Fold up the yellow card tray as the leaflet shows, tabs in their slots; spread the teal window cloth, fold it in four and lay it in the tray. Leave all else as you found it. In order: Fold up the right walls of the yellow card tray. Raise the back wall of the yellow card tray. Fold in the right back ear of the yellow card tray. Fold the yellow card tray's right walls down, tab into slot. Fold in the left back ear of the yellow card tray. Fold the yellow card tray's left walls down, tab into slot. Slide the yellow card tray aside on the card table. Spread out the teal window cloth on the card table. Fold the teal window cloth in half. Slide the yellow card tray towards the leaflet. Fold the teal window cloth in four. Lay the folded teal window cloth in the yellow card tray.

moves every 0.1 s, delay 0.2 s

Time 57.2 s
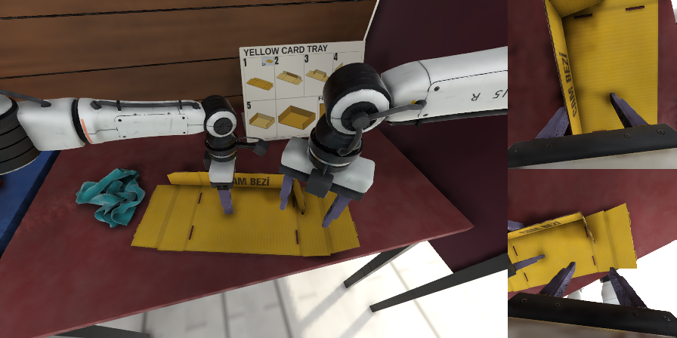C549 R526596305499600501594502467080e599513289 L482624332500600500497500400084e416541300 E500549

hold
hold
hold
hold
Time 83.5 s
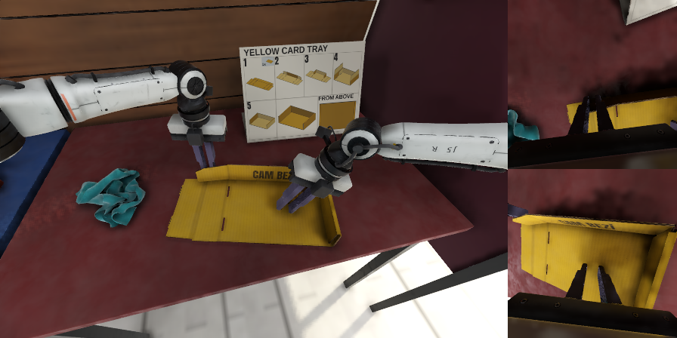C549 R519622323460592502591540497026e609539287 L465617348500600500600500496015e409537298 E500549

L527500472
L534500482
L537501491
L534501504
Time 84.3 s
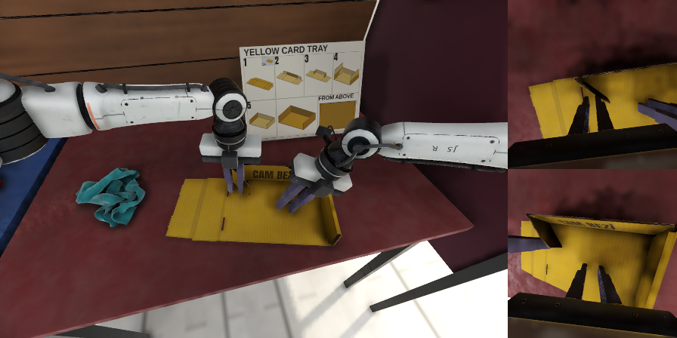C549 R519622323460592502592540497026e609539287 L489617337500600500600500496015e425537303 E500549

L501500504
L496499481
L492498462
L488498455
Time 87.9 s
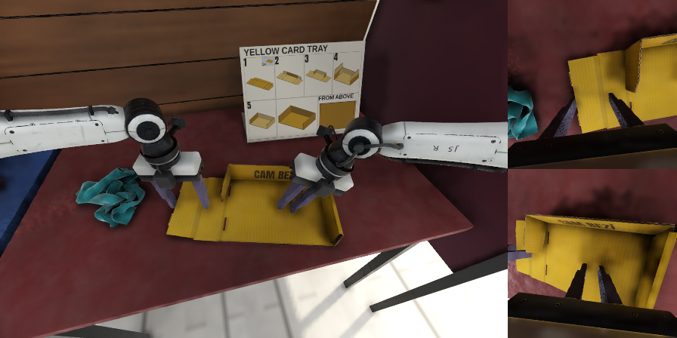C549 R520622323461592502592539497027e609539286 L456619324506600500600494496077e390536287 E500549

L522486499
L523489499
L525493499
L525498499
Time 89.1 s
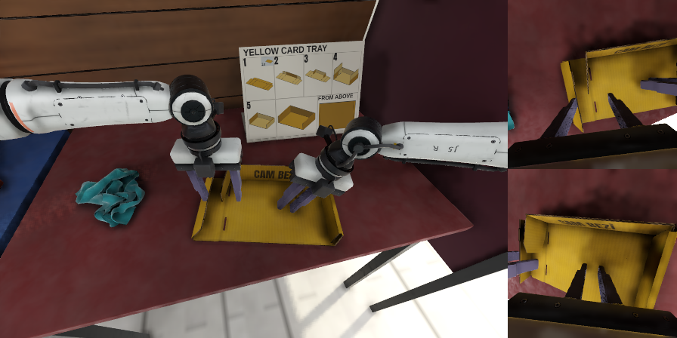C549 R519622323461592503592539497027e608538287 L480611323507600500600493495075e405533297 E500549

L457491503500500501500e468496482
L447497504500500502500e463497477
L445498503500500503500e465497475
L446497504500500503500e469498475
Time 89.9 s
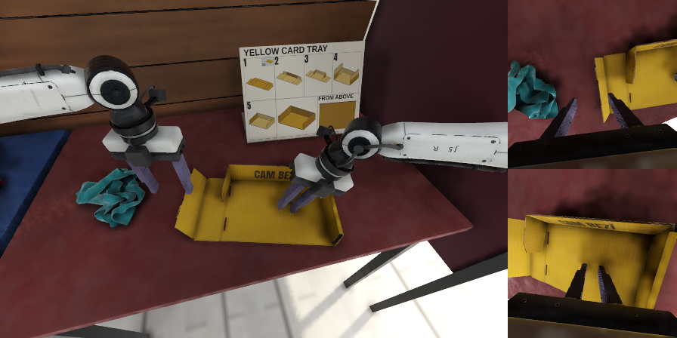C549 R520622323461592503592539497027e609539287 L443604325502600500600498495075e381530278 E500549

L482533502
L492524502
hold
L500501501
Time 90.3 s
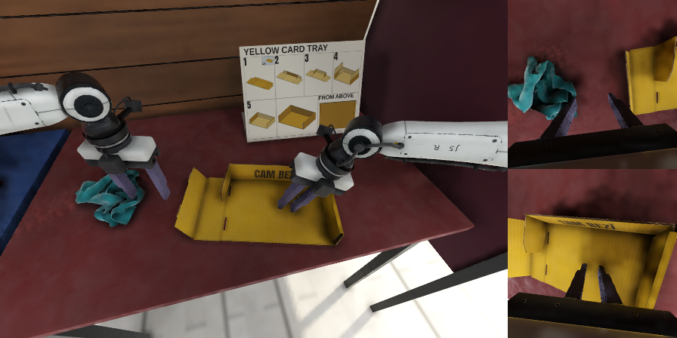C549 R520622323461592502592539496027e609538286 L431614325501600500600499495075e377534274 E500549

hold
L501503501500500500497
L507513499500499500500
L513524497
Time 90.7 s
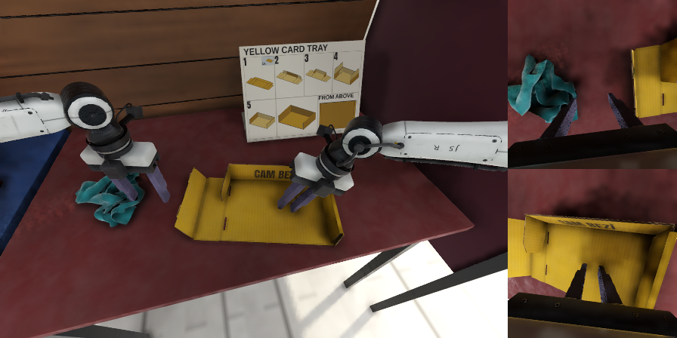C549 R520622323461592503592539497027e608538286 L431615325500600500600500495075e377534274 E500549

L517524498500499500500
L519519500
L521511500
L523505500
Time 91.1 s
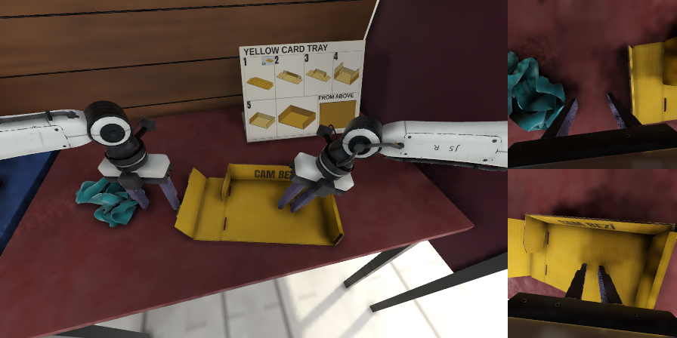C549 R520622323461592503592539497027e608538286 L438624324500600500600500497072e381538279 E500549

L524503500500500500500e513499513
L521503500e513498512
L514502501
L507502501
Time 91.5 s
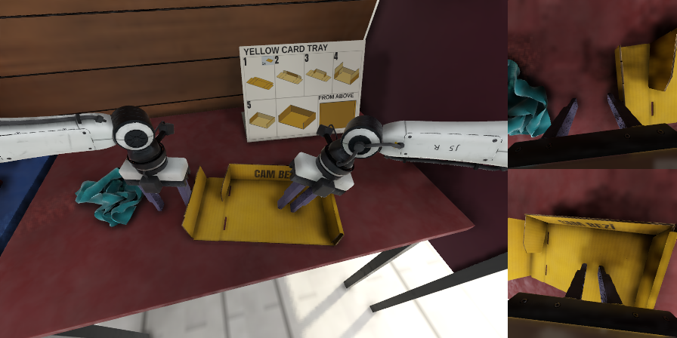C549 R520622323461592503592539497027e608538287 L448624324500600500600500497072e387538284 E500549

L504500501
L504497501
L503493501
L505490501
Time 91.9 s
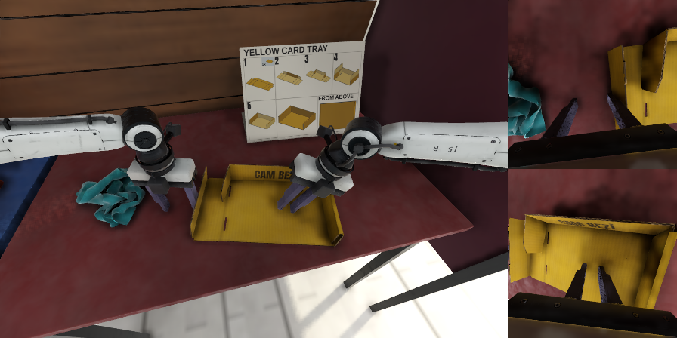C549 R520622323461592502592539496027e608539287 L449624324500600500600500497071e388538285 E500549

L507487501
L509486501
L512486501
L514486501
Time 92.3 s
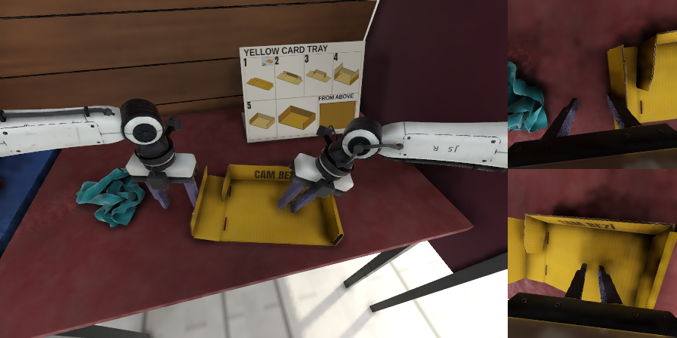C549 R520622323461592503592539496027e609539287 L451619324499600500600501497070e389536286 E500549

L517488501
L520490501
L523492500
L524495500
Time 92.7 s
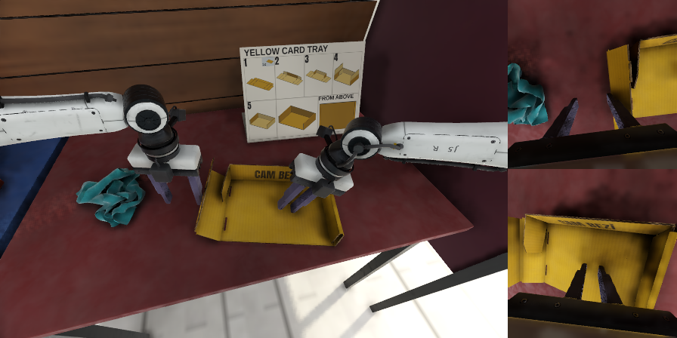C549 R520622324462592503592538496028e609539287 L455613324499600500600501496068e392534288 E500549

L523496500
L517493501
L513488501e511490506
L512484501
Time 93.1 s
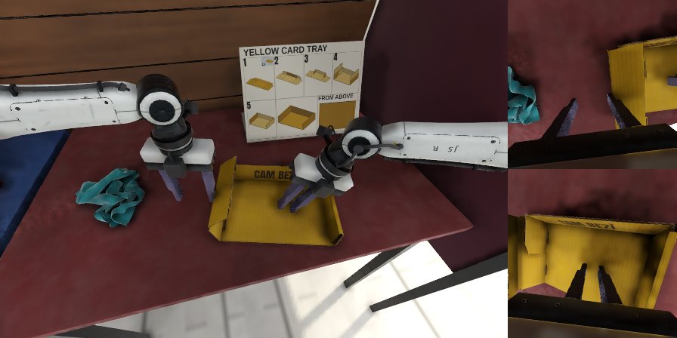C549 R520622323461592502592539497027e608539287 L464610323500600500600500496072e396533292 E500549

L513487501
L515492501
L518499499
L520504496
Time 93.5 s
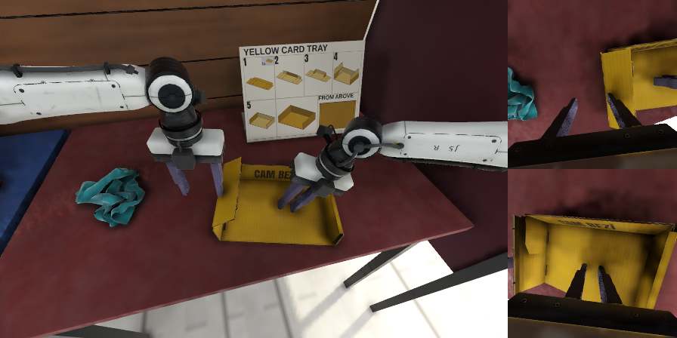C549 R520622323461592503592539496027e609538287 L469604323500600501600500497072e401529294 E500549

L518510494
L515514492
L510518491
L506520491
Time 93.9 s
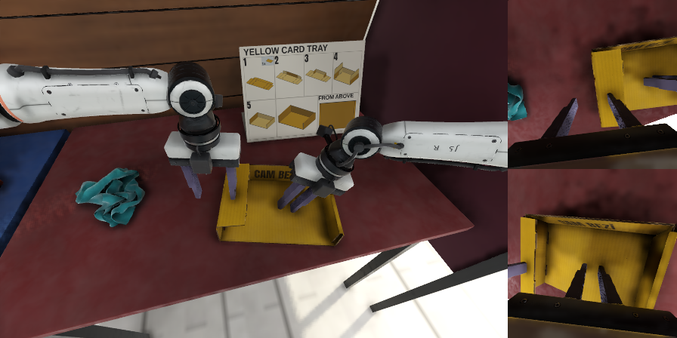C549 R520622323461592503592539496027e608538286 L477607320500600501600500497072e406530297 E500549

L503523491499500500500
L501526492
L499528496e501510501
L497528499
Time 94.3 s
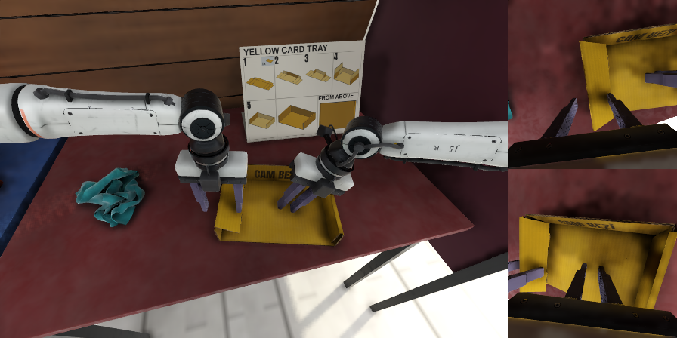C549 R520622323461592503592539496027e608538287 L479616317500600500600500497072e407535298 E500549

L497518502
L498507502
hold
hold
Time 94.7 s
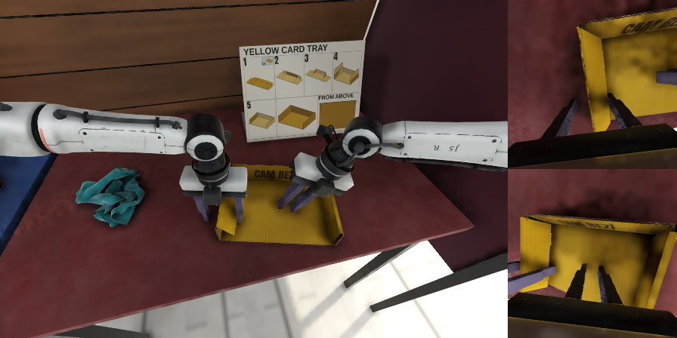C549 R520622323461592503592539497027e608538287 L479623316500600500600500497072e408538298 E500549

L498500502500500500460
L497500502500500500460
L496500502500500501460
L497500502
L498500502500500500460
R504509498 L496500501500500501466
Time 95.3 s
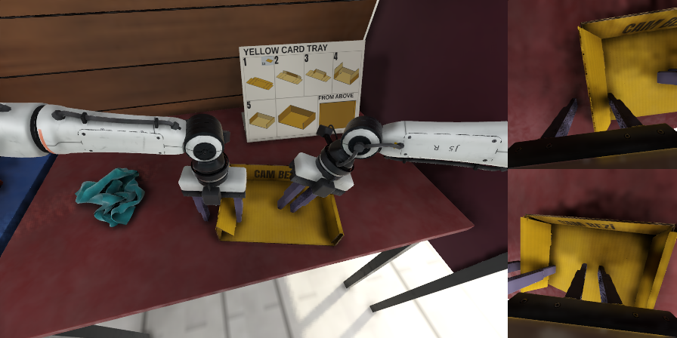C549 R519622323461592503592539496026e608538287 L478623316500600500600500497059e408538298 E500549

R505493498 L495499501
R502476500
R487470510500500497500e486481511 L498499500500500500500
R475475519500500494500
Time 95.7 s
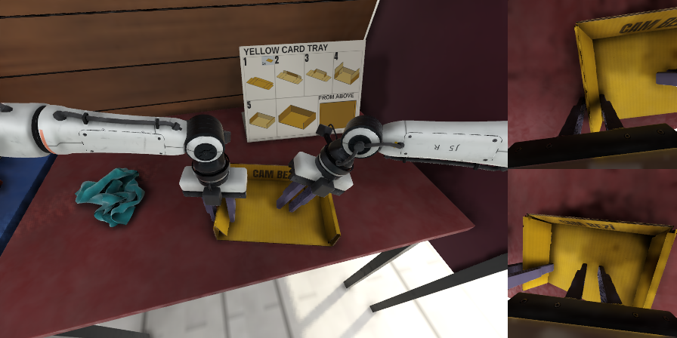C549 R519619323461592502592539496029e609536286 L478623316500600500600500497030e407538297 E500549

R468481524499499493500 L500500501500500500492
R468482525499499494500
R468482525500500494500
R470484523501500494500
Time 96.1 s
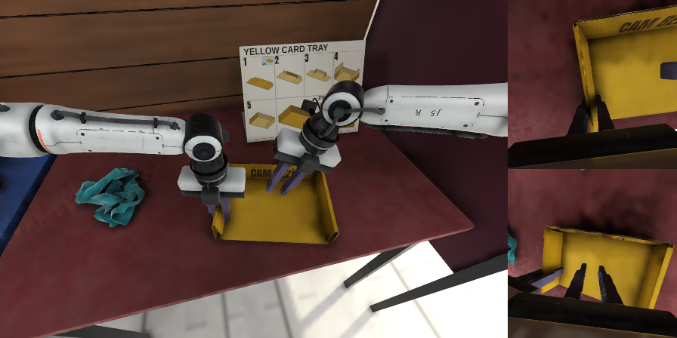C549 R508609331469595500595531497029e592530296 L478623316500600500600500497016e407538297 E500549

R481490514501500496500
L500501500500500500509
L501500500500500500490
hold
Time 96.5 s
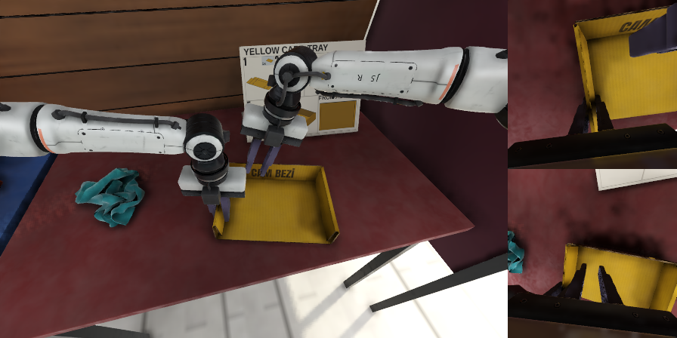C549 R498603339476597500597524497029e579527301 L478623316500600500600500497014e408538297 E500549

L499500500500500500497
hold
R500500500 L500500500500500500505
hold
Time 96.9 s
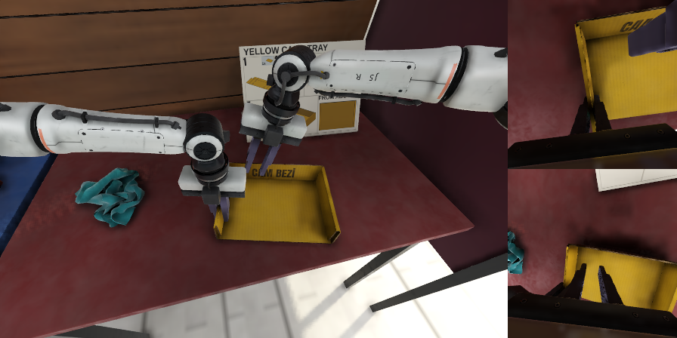C549 R498603339475597501597525497029e580527301 L478623316500600500600500497009e407538297 E500549

hold
hold
R487500500500500500471
R474500501
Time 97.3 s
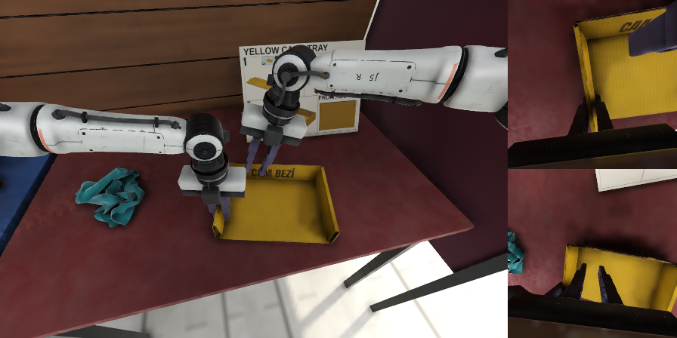C549 R498603339475597501597525497029e580527301 L478623316500600500600500497014e407538297 E500549

R468500501
R469500501
R471501501
R475503501
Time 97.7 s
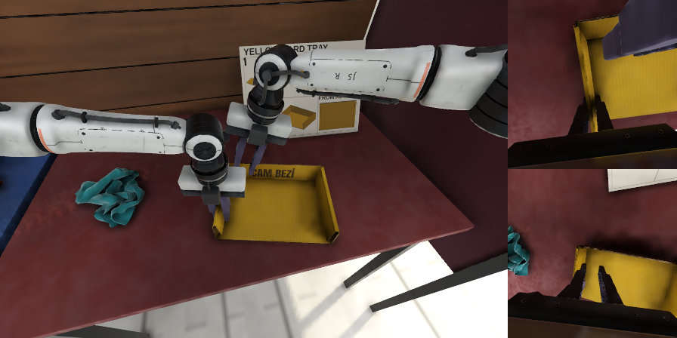C549 R486603339476597501597524497008e568528303 L478623316500600500600500497015e407538297 E500549

R484509501
R494514501
R499510500
R500503500
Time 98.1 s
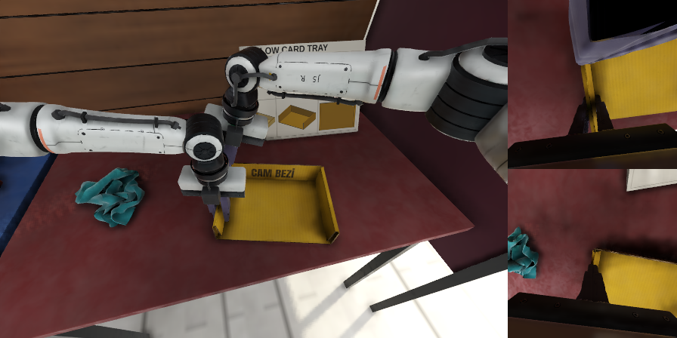C549 R479606339476597501597524497000e561531304 L478623316500600500600500497015e407538297 E500549

hold
hold
L500500500500500500493
L500500500500500500493
R501501500 L500500500500500500493
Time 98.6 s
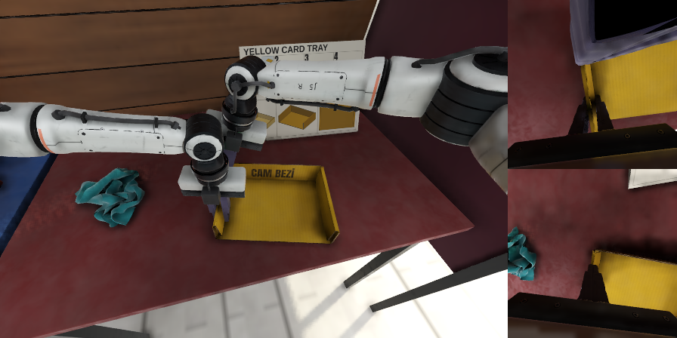C549 R479607339475597501597525497000e561531304 L478623316500600500600500497015e407538297 E500549

hold
hold
R500502500 L500500499500500500495
R500506500 L500500499500500500495
R501511500
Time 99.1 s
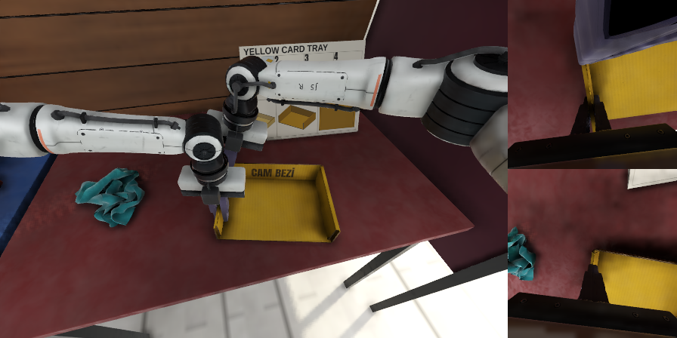C549 R479607339475597501597525497000e561531304 L477623316500600500600500497009e407538297 E500549

R502516500
R502520500
R503521500
hold
